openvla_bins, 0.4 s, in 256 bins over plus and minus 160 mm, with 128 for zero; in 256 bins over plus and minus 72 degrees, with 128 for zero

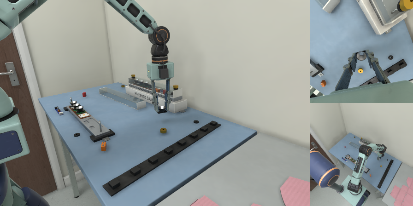R 29 11 796, 5 94 35, 95 -15 27, 34. Base. Camera 355, -4 -94 -34

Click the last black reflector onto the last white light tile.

57 122 135 128 120 125 44 128 128 128
